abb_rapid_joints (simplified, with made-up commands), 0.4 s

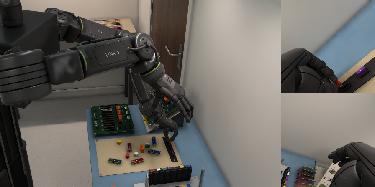R joints 122 34 -112 104 79 -67 73, 560 -101 502, 0 0 -100, 100 0 0, 81, tips 13 -10 103, 18 89 104, 3 90 105, -11 90 102, -24 88 86. L joints 59 45 -111 78 17 -44 110, 522 318 55, 0 0 -100, -91 -42 0, 1, tips 12 -33 105, 20 -46 106, 6 -47 105, -9 -35 48, -18 -35 43. Torso joints 922. Base. Camera 640 -829 1020, -19 82 -54, 97 24 3
T_ROB_R: MoveAbsJ [122.1,34.1,-112.1,104.2,79.2,-67.1,73.1], v10, fine, tool0;
T_ROB_R: g_MoveTo 80.6;
T_ROB_R: Set_thumb [12.5,-10.4,103.3];
T_ROB_R: Set_index [17.7,89.0,104.3];
T_ROB_R: Set_middle [3.3,89.6,105.3];
T_ROB_R: Set_ring [-10.5,89.9,102.2];
T_ROB_R: Set_little [-23.7,87.8,85.8];
T_ROB_L: MoveAbsJ [58.8,45.0,-111.3,77.9,17.4,-44.4,110.1], v10, fine, tool0;
T_ROB_L: g_MoveTo 0.7;
T_ROB_L: Set_thumb [12.1,-33.0,105.0];
T_ROB_L: Set_index [19.9,-45.8,105.6];
T_ROB_L: Set_middle [5.9,-46.8,105.1];
T_ROB_L: Set_ring [-8.7,-35.0,48.1];
T_ROB_L: Set_little [-18.2,-34.8,43.5];
Set_torso [921.5];
Set_base [0.0,0.0,0.0];

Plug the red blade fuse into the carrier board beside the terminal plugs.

T_ROB_R: MoveAbsJ [122.0,34.1,-112.2,104.3,79.0,-67.1,73.2], v10, fine, tool0;
T_ROB_L: MoveAbsJ [57.9,62.9,-113.4,102.2,5.8,-53.1,117.8], v300, fine, tool0;
T_ROB_L: g_MoveTo 0.0;
T_ROB_L: Set_thumb [13.8,-42.6,101.9];
T_ROB_L: Set_index [18.8,-41.3,104.3];
T_ROB_L: Set_middle [5.3,-43.0,103.5];
T_ROB_L: Set_ring [-8.9,-35.1,48.1];
T_ROB_L: Set_little [-17.8,-34.8,43.3];
Set_torso [922.5];
Set_base [-0.2,-0.1,0.0];
